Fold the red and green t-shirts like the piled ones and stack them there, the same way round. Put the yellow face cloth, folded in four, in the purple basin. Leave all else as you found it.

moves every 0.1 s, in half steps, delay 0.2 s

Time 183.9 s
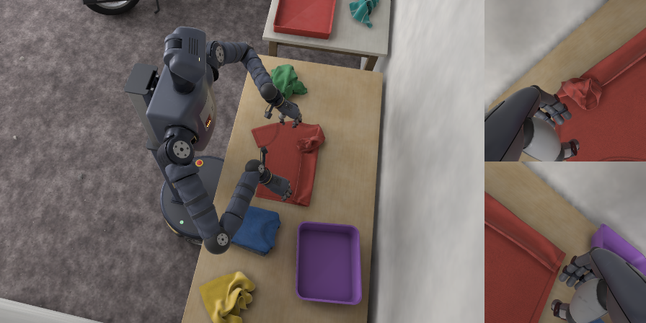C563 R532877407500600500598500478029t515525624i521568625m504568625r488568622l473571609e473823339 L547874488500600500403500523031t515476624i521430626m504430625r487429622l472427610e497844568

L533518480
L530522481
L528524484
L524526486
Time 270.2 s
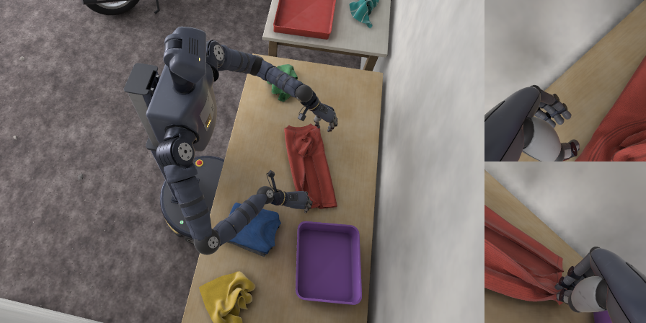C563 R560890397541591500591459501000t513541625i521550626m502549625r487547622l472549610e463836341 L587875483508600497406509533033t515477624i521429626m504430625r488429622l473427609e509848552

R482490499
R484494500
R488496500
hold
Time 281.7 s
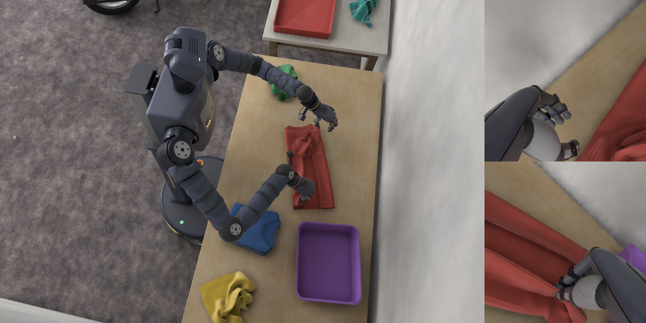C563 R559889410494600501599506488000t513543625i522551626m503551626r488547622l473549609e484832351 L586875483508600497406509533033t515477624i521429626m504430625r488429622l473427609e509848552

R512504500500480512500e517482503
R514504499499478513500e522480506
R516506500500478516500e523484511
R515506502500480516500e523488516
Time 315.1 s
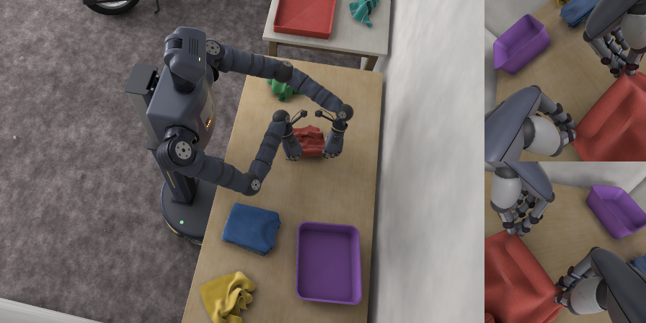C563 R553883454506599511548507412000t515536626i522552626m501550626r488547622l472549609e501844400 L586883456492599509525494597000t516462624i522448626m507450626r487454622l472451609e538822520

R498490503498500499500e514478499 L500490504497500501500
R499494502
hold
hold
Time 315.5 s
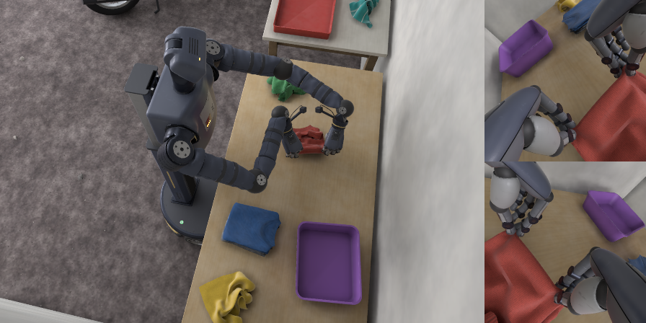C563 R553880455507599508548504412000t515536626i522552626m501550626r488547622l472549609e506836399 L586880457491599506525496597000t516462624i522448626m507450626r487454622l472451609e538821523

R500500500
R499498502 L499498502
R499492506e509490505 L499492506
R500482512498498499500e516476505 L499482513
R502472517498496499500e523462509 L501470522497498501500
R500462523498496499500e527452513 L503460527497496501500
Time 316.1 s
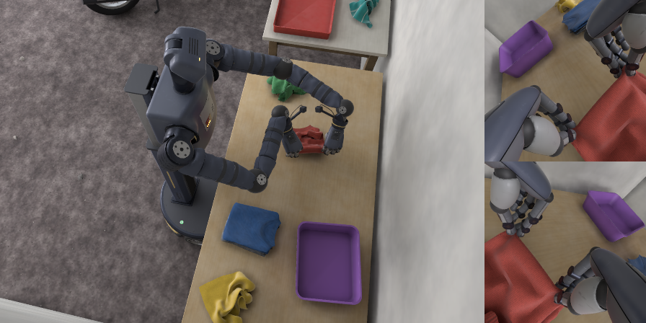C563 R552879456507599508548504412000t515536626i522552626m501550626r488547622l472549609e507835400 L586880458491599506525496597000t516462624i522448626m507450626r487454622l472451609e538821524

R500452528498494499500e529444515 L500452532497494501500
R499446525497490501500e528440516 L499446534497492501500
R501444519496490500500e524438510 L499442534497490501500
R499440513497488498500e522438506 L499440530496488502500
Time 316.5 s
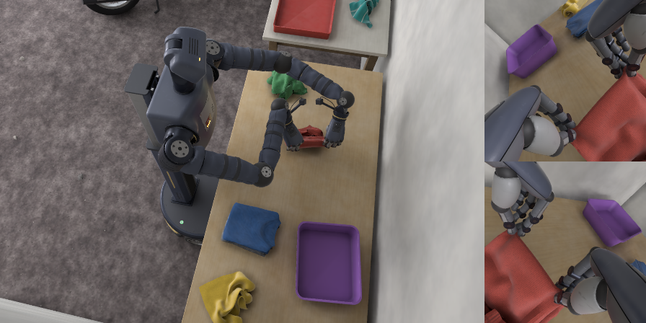C563 R553871460508599507551502414000t515536626i522552626m501550626r488547622l472549609e513825402 L586871463491599504522498598000t516462624i522448626m507450626r487454622l472451609e538818532

R500436507497486498500e518438497 L499436530495486501500
R501432503495484497500e516434493 L497432528495486501500
R502430501494484494500e515420490 L497428528495484501500
R502430501494482494500e512412491 L496430526493482500500
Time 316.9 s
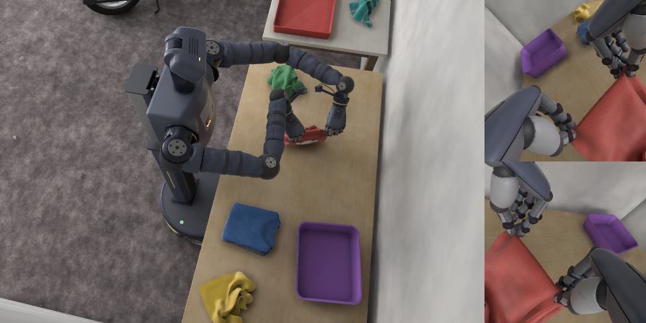C563 R553858463508600505558499419000t515536626i522552626m501550626r488547622l472549609e518811403 L586858470490599500513501599000t516462624i522448626m507450626r487454622l472451609e536814542

R502436501495480497500e507416488 L497436521493480500500
R503444499495478497500 L495446516493478500500
R503454495496478495500 L496456507491478499500
R505464491495478492500 L495464501491478499500e484486530
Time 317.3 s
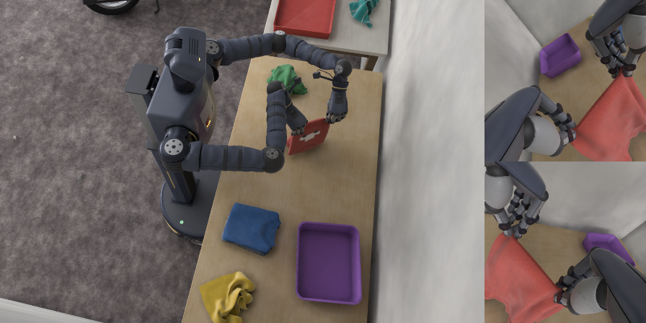C563 R554845464512599502567494426000t516536626i522552626m501550626r488547622l472549609e520794402 L585845475490599494502506600000t516462624i522448626m507449626r487454622l472451609e533810552

R506470485495478492500e497484466 L494472499493478500500
R508474479496476495500e495490458 L493474496493476500500
R510476471497474494500 L492476493492476498500
R513476466495474492500 L492476493492474498500
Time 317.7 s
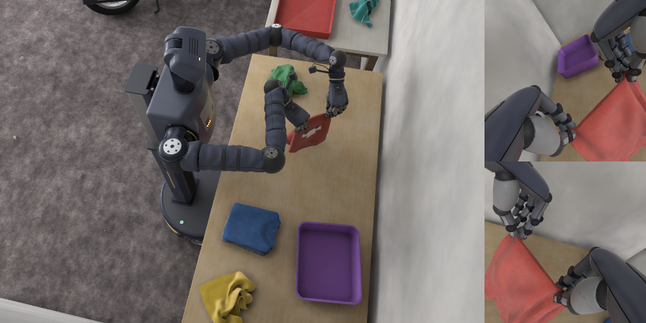C563 R555835462516599501579488441000t516536626i522552626m502550626r488547622l472549609e520787396 L584835476492599486483512598000t516462624i522448626m507449626r487454622l472451609e530807559

R513476461497474494500 L492478493492474498500
R512480460497474494500 L492480490492474498500
R514482460498472492500 L493482489493472496500
R515486458498472492500 L493486489493472496500
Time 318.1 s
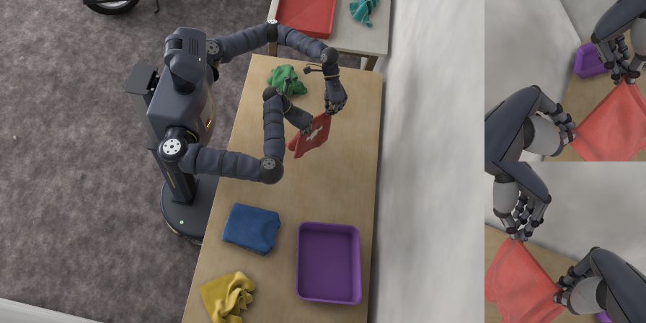C563 R557831456520598501588483455000t516536626i522552626m502550626r488547622l472549609e517784385 L583831475496598480467517593000t516462624i522448626m507449626r487454622l472451609e527807564

R515486458500474493500 L493488489493472496500
R516488461499474495500 L493490489495474497500
R516490465499474495500e467492439 L491490488495474497500
R517492468501474494500 L491490488495474497500e497490505
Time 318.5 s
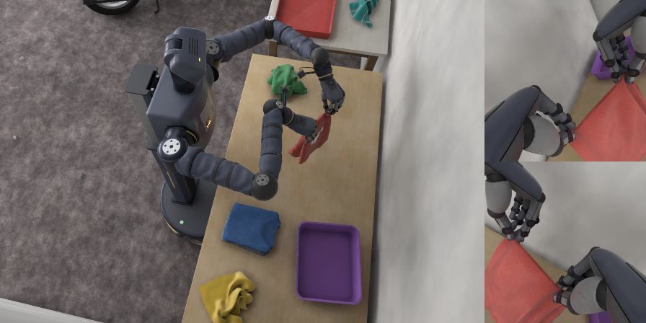C563 R561827446525597504594476477000t517537626i522552626m502549626r488547622l472549609e511782370 L582827472504597474447524581000t515461624i522448626m507449626r487454622l472451609e524806568

R518492469501474494500 L491492488498474496500
R517494468500472496500 L490494485498474496500
R518494469500472496500 L490494482498474496500
R518492469501474494500 L491494481498472496500
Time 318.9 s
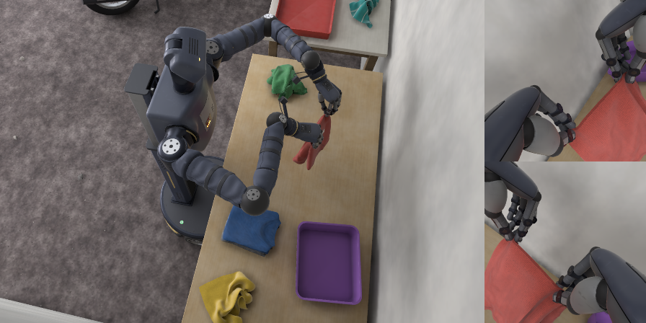C563 R565825439528596509596472496000t518537626i522553626m502549625r488547622l472549609e504782358 L580825469512596473433528569000t515461624i522448626m507449626r487454622l472451609e523804569

R520494470500474496500 L489494480498472496500
R520494470502474497500 L489496480498474496500
R520496470502474497500 L489496475498474496500
R520496470502474497500 L489496475498474496500
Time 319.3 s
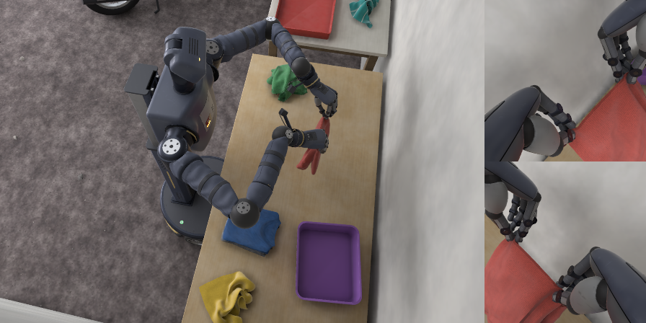C563 R569823433529595515594469516000t518537626i522553626m502548625r488547622l472549609e496783348 L578823465520594474421531553000t515461624i522448626m507449626r487454622l472451609e526806566

R520496470502474497500 L487494474499474497500
R522496471502472497500e478486482 L488496472499474497500
R522496471502472497500 L489496471499472497500
R523496472502474497500 L488498472500472496500
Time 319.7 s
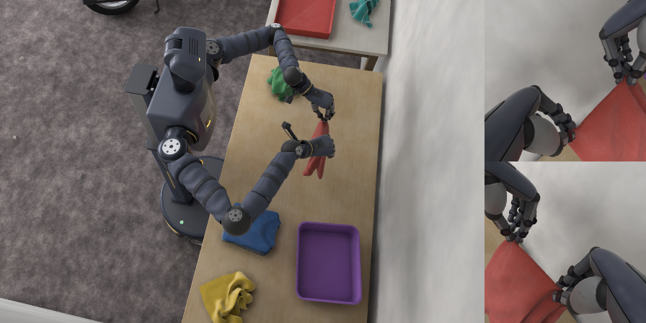C563 R573823427527594521588467533000t519537626i522553626m502548625r488547622l472549609e490784343 L576822460527593477413534536000t515461624i522449626m507449626r487454622l472451609e531808558

R522498474502476497500 L487498474500476496500
R520498477502480497500 L489500475499480497500
R515500483501484498500 L492498482500484500500e516494461
R509500489500488500500 L495500488500490500500
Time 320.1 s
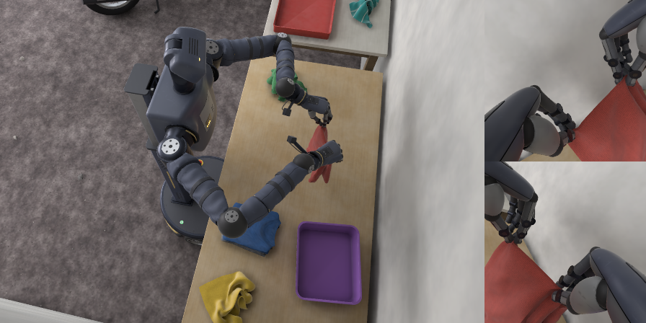C563 R577822421525593527580464548000t519537626i522553626m502547625r488547622l472549609e488782341 L574822455533592482409537520000t515461624i522449626m507448626r487454622l472451609e536809545

L499500495501494498500
L498500499
hold
R500498500
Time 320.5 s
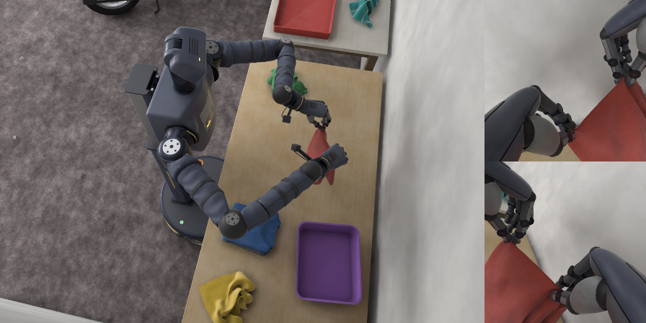C563 R580822418523592531574463556000t520537626i522553626m502547625r488547622l472549609e489785341 L573822451536592485408538510000t515461624i522449626m507448626r487454622l472451609e539809539

hold
hold
hold
hold
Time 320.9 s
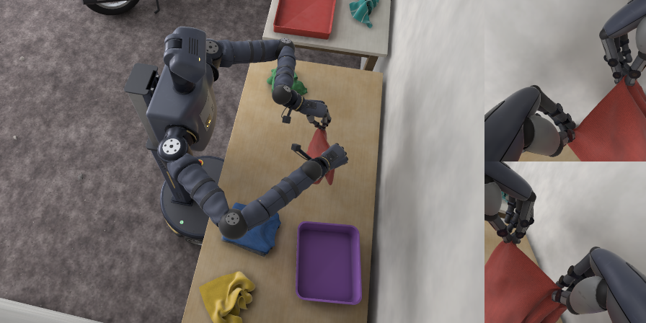C563 R580822418523592530574463556000t520537626i522553626m502547625r488547622l472549609e489785341 L573822451536592486408538510000t515461624i522449626m507448626r487454622l472451609e539809539

Lt505467483
hold
hold
hold
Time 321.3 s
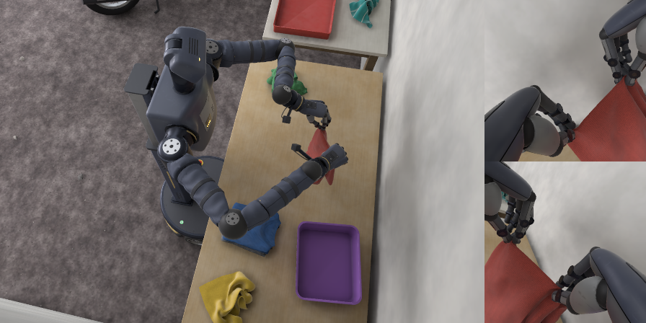C563 R580822418523592530574463556000t520537626i522553626m502547625r488547622l472549609e489785341 L573822451536592486408538510000t515461624i522449626m507448626r487454622l472451609e539809539

hold
hold
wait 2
B499500497
B495500489
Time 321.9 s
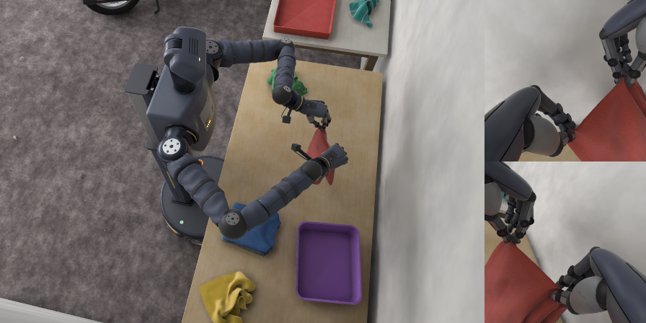C563 R580822418523592530574463556000t520537626i522553626m502547625r488547622l472549609e489785341 L573822451536592486408538510000t515461624i522449626m507448626r487454622l472451609e539809539

B489500475
R495498497 L495498497 B482501460
L493496496500500500500 B477501447
R491496495 B473502438
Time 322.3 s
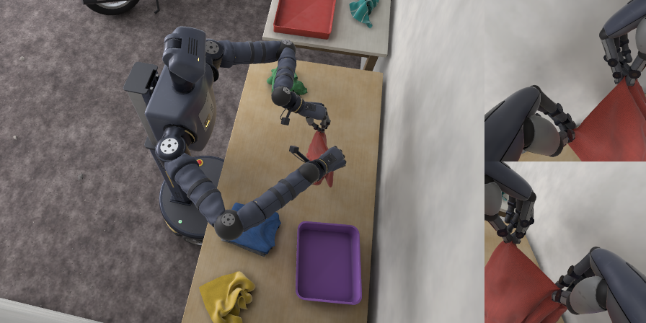C563 R577822414523593530576464553000t520537626i522553626m502547625r488547622l472549609e482785340 L571822447536592484408538513000t515461624i522449626m507448626r487454622l472451609e539809536

L496498500 B470502432
B468502429
R499498502 L499498502 B467502429
L499498502 B469502431
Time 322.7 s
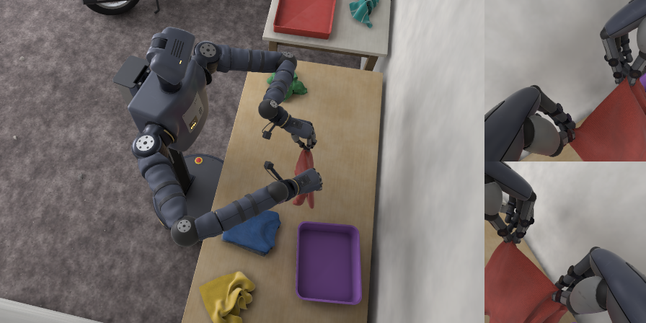C563 R554822391529592525585463538000t519537626i522553626m502547625r488547622l472549609e447785336 L554822425532592478412537530000t515461624i522449626m507448626r487454622l472451609e539809518

B472502437
B476501446
B481501458
R507502504 L505502503 B487501472
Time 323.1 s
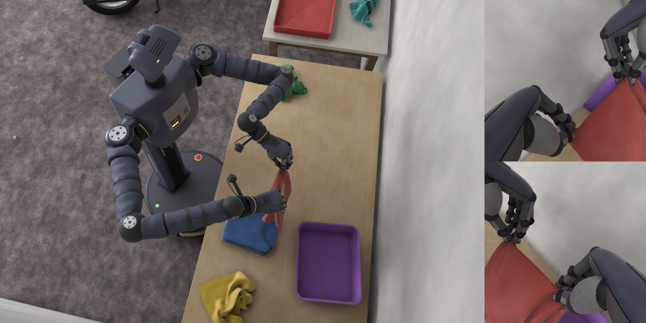C563 R522822372534592518591463520000t519537626i522553626m502547625r488547622l472549609e407785340 L530821405527592472420538547000t515461624i522449626m507448626r487454622l472451609e535809499

L505502503 B494500486
R506502501 L505502503
hold
hold
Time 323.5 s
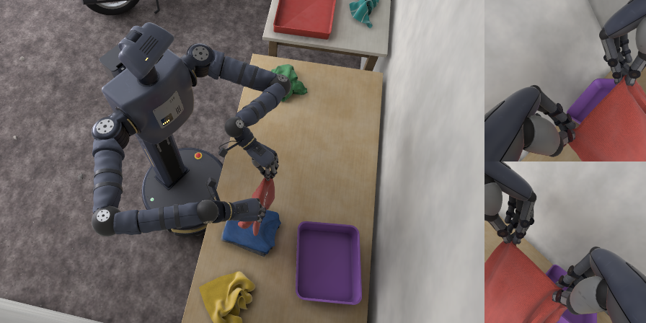C563 R508822366535592515592463512000t519537626i522553626m502547625r488547622l472549609e391785344 L518821398524592470425538554000t515461624i522449626m507449626r487454622l472451609e532809491

hold
hold
hold
hold
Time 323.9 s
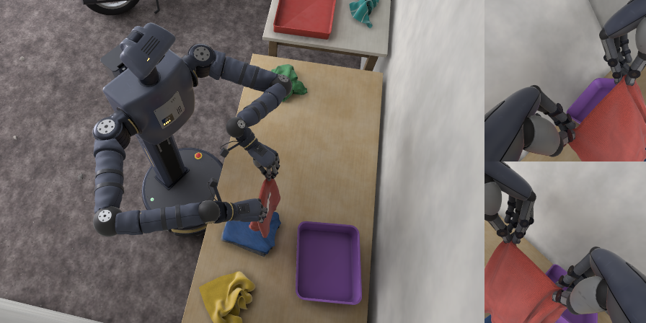C563 R509822366535593515592463512000t519537626i522553626m502547625r488547622l472549609e391785344 L519822398524592470425538554000t515461624i522449626m507449626r487454622l472451609e532809491

hold
hold
hold
hold
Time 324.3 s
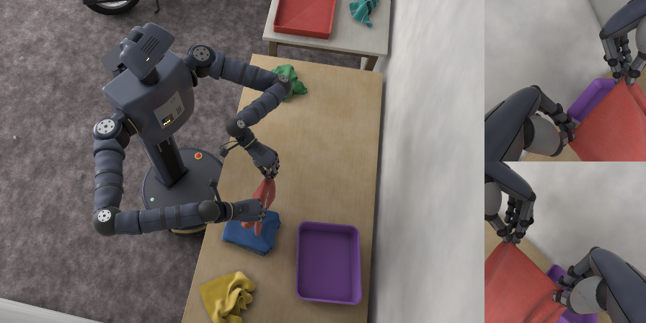C563 R509822366535593515592463512000t519537626i522553627m502547625r488547622l472549609e391785344 L519822398524592470425538554000t515461624i522449626m507448626r487454622l472451609e532809491

hold
hold
hold
hold
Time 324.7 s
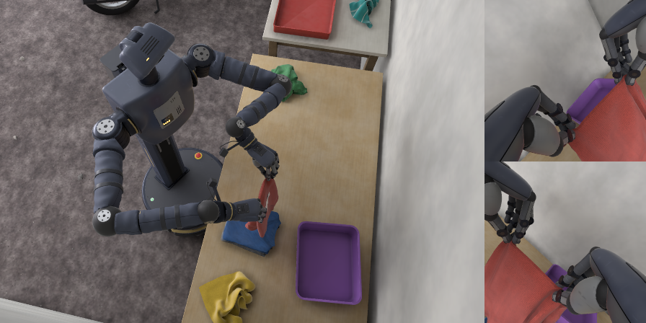C563 R509822366535592515592463511000t519537626i522553627m502547625r488547622l472549609e391785344 L519822398524592470425538554000t515461624i522449626m507448626r487454622l472451609e532809491

hold
hold
hold
hold
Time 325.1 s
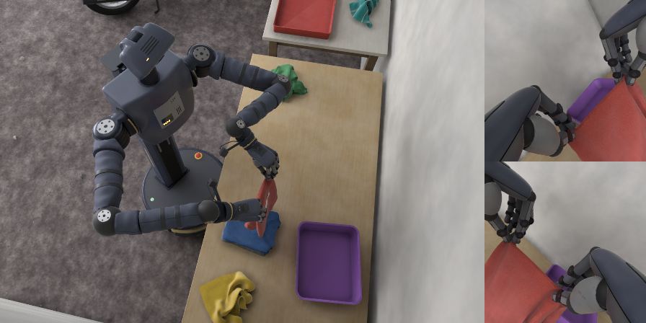C563 R509822366535592515592463511000t519537626i522553627m502547625r488547622l472549609e391785344 L519822398524592470425538554000t515461624i522449626m507448626r487454622l472451609e532809491

hold
hold
hold
hold
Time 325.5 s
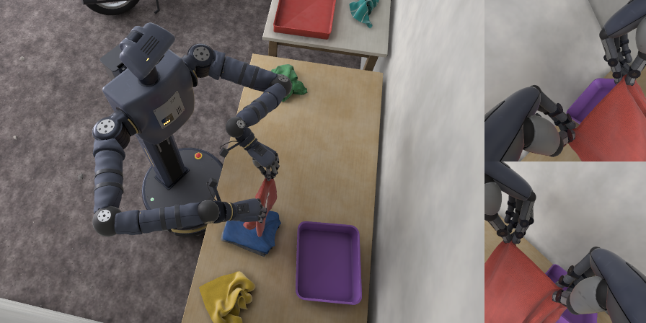C563 R509822366535592515592463511000t519537626i522553627m502547625r488547622l472549609e391785344 L519822398524592470425538554000t515461624i522449626m507448626r487454622l472451609e532809491

hold
hold
hold
hold
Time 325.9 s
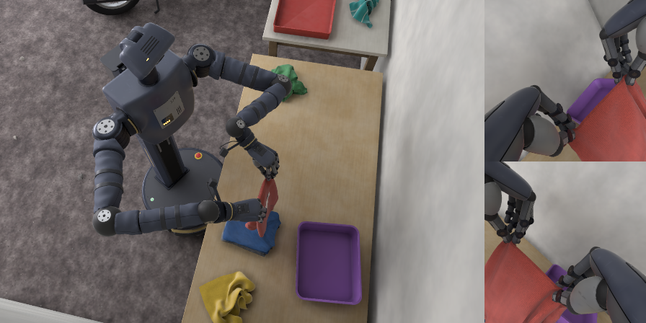C563 R509822366535592515592463511000t519537626i522553627m502547625r488547622l472549609e391785344 L519822398524592470425538554000t515461624i522449626m507448626r487454622l472451609e532809491

hold
hold
hold
hold
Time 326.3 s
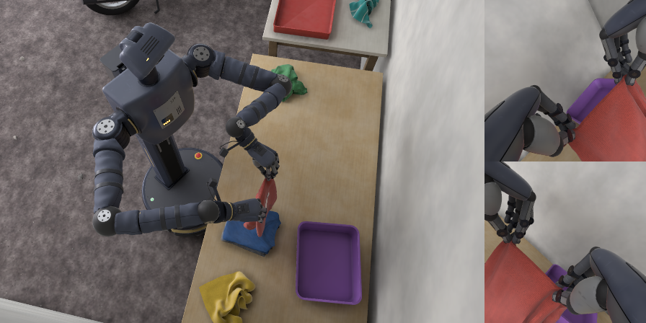C563 R509822366535592515592463511000t519537626i522553627m502547625r488547622l472549609e391785344 L519822398524592470425538554000t515461624i522449626m507448626r487454622l472451609e532809491

hold
hold
hold
hold
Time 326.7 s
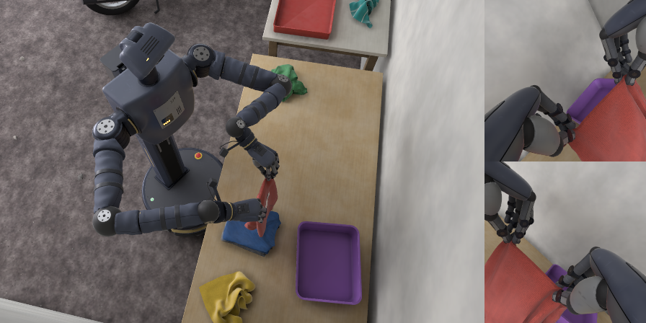C563 R509822366535592515592463511000t519537626i522553627m502547625r488547622l472549609e391785344 L519822398524592470425538554000t515461624i522449626m507448626r487454622l472451609e532809491

hold
R509500493 L509500493
R516500484501500498500 L516500484498500499500
R526502476500500496500 L526502476498500496500
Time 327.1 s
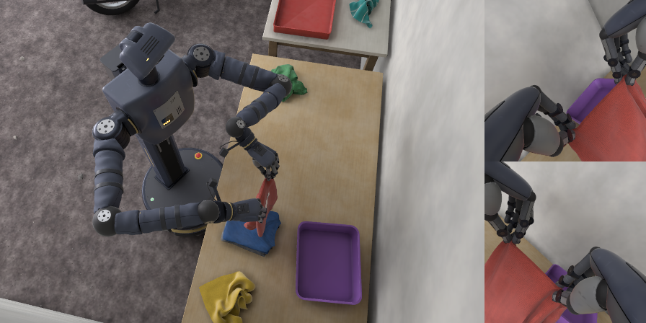C563 R509822366535592515592463511000t519537626i522553627m502547625r488547622l472549609e391785344 L519822398524592470425538554000t515461624i522449626m507448626r487454622l472451609e532809491

R534504469500500496500 L534504469
R539504465501498494500 L539504465498498496500
R541506462501498491500 L542506464496498495500
R540510463501500491500 L541510466495500492500e498500492
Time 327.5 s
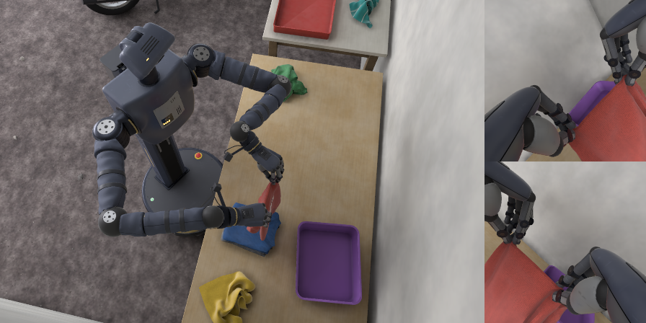C563 R513822362537592515592462511000t519537626i522553627m502547625r488547622l472549609e395789345 L523822394526592469425539554000t515461624i522449626m507448626r487454622l472451609e532809490

R538510467500500493500 L537512468495500492500e499500495
R533512471501500491500 L533512471494500494500
R530518473501500491500 L529516475494500494500
R526530476501502491500 L527528479493500491500
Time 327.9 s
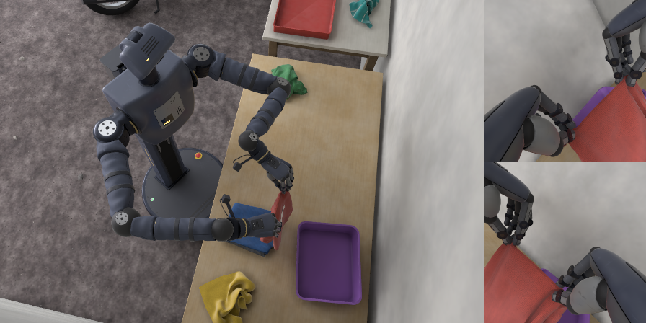C563 R523824353542589517589456512000t519537626i522553627m502547625r488547622l472549609e403796347 L533824385530589467427544552000t515461624i522449626m507448626r487454622l472451609e531810488

R524540479502502489500 L526540480494500490500
R519550483502500489500 L519552483493500491500
R511554490e511540513 L511554490494500494500e492526502
R495550497500500496500e495530504 L495550497e494522503
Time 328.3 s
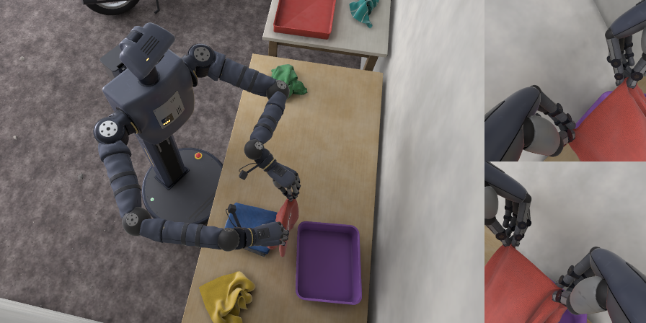C563 R529830347548586517586450512000t519537626i522553627m502547625r488547622l472549609e408804350 L539830380535586463429550550000t515461624i522449626m507448626r487454622l472451609e530813487

R480540502 L479540504e492524502
R460526509 L459526511e493520500
R447512515 L447512515e494514499
R441510517 L443508518e494514499
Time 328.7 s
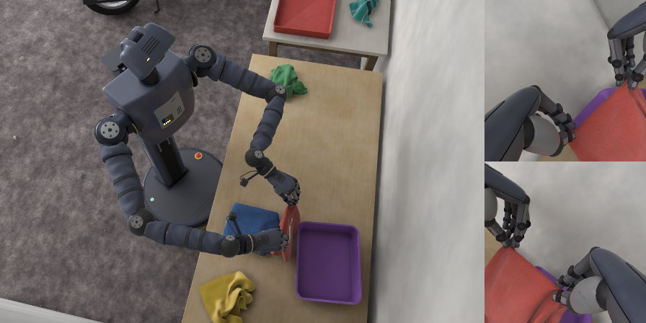C563 R529841346551584518584447512000t519537626i522553627m502547625r488547622l472549609e408812351 L539841379537584461431553549000t515461624i522449626m507448626r487454622l472451609e528819487

R445510519501500498500 L445512519499500497500e492516498
R448516518500500496500 L448516518498500496500e490520497
R450520514501500494500 L450520514498500496500e489522496
R451522513 L452524514498500496500e487524495
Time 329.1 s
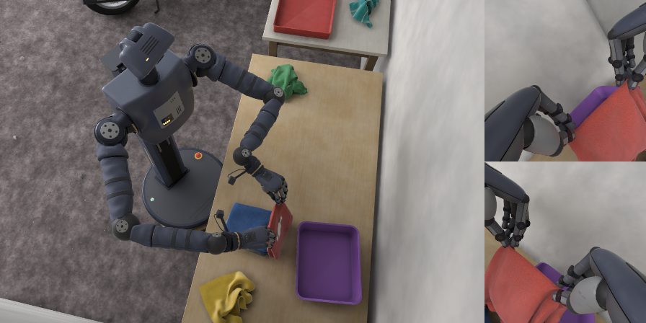C563 R517844350552584517584446511000t519537626i522554627m502547625r488547622l472549609e395812348 L527844382538584461431554549000t515461624i522449626m507448626r487454622l472451609e527822487

R452526514502500497500 L452528514498500496500e485524494
R454532515500500496500 L454532515498500496500e485524494
R455534513500498496500 L457534514498500496500
R457534514502498497500 L455534513
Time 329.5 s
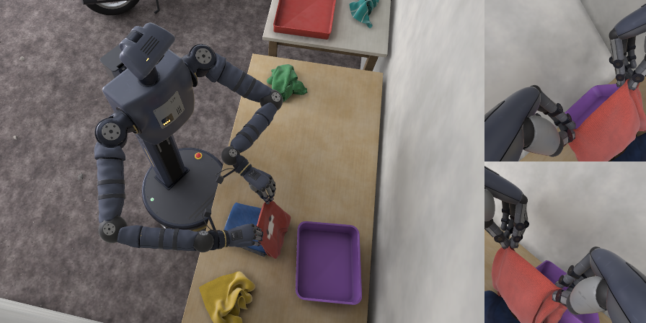C563 R507849353555582518582443511000t519538626i522554627m502547625r488547622l472549609e383816347 L517849385540582459433557548000t515461624i522449626m507448626r487454622l472451609e524828486

R458534512502500497500 L456534511499500497500
R463532511 L463532511
R469528510499500497500 L469528510498500499500
R477522507 L477522507498500499500
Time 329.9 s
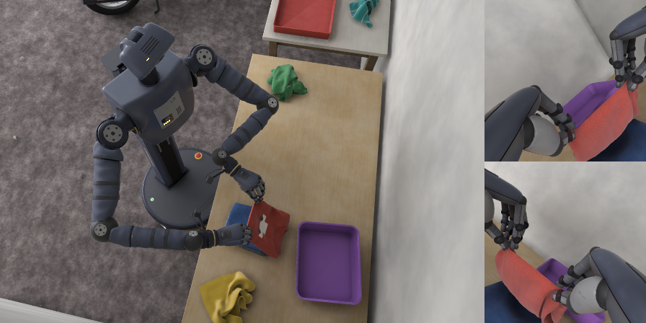C563 R497856356557580518580441511000t519538626i522554627m502547625r488547622l472549609e373822350 L507856388542580458434559547000t515461624i522449626m507448626r487454622l472451609e520834485

R485516505 L485516505
R494508503 L494508503
L497502501
hold
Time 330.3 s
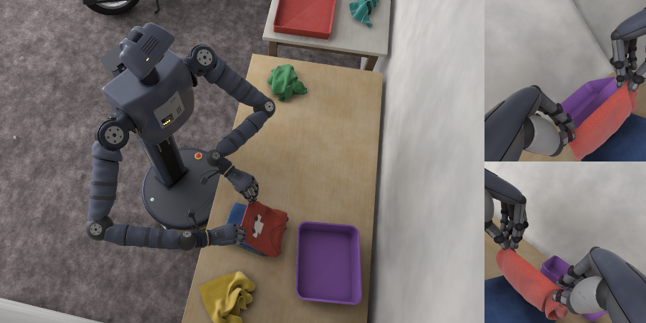C563 R492861358558580518579440511000t519538626i522554627m502547625r488547622l472549609e368826352 L502861390543579457435560546000t515461624i522449626m507448626r487454622l472451609e517838485

hold
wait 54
R496504502 L496504502
R491508504 L492510505e498500496
R484512507501498498500 L486514508499498497500
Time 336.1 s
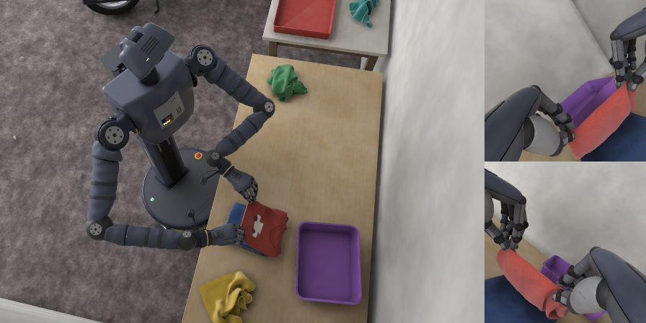C563 R492861358558580518579440511000t519538626i522554627m502547625r488547622l472549609e368826352 L502861390543580457435560546000t515461624i522449626m507448626r487454622l472451609e517838485

R481518509 L482518508
R476524509501500498500 L476524509
R474524508501500498500 L475526511498500499500
R474528508501500498500 L475528511
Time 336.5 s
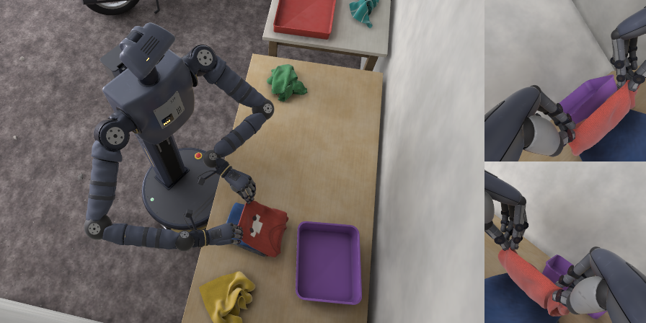C563 R489864359558579519579439511000t519538625i522554627m502547625r488547622l472549609e365829354 L499864391544579457435561545000t515461624i522449626m507448626r487454622l472451609e516839484

R476528509500500496500 L473530510499500497500
R476530509500500496500 L474530508498500496500
R476532509502500497500 L476530509498500496500e486514496
R477532507 L479530508
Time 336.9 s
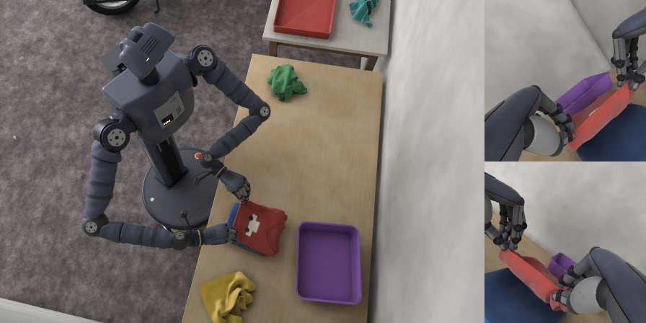C563 R484870361560578519578438511000t519538625i522554627m502547625r488547622l472549609e360834358 L494870394545578456436562545000t515461624i522449626m507448626r487454622l472451609e512844484

R477530507499500497500e482518519 L477532507499500497500
R477530507499500497500i496474488 L477532507
R477532507 L477530507
R480528507 L480528507
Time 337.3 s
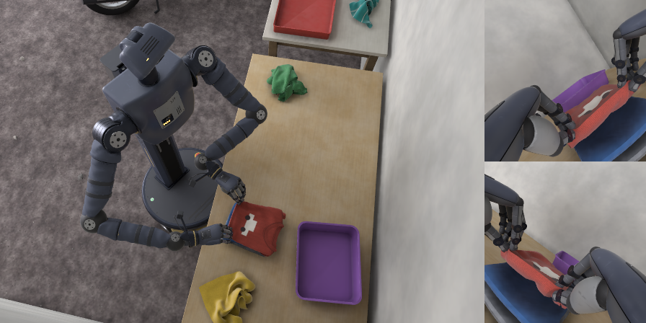C563 R479877363562576519576436510000t519538625i522554627m502547625r488547622l472549609e355839363 L489877395547576455437564544000t515461624i522449626m507448626r487454622l472451609e508847484

R485524505 L484524504
R489518503 L488520505
R492514502 L491514504
R495508501 L496508502
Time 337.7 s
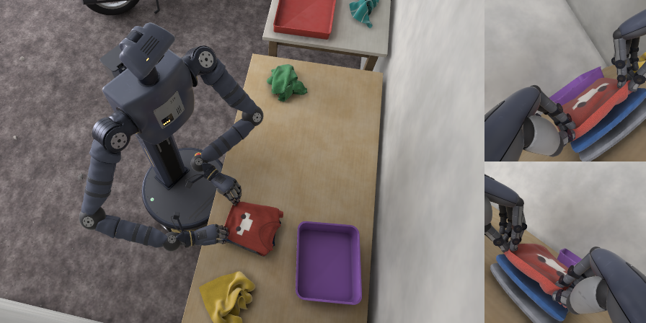C563 R475882364562576519576436510000t519538625i522554627m502547625r488547622l472549609e353843367 L485882396547576455437565544000t515461624i522449626m507448626r487454622l472451609e505851484

L499506502
hold
hold
R499502502501500503500t501539480i496475488 L500502500501500503500t504468484r500499500
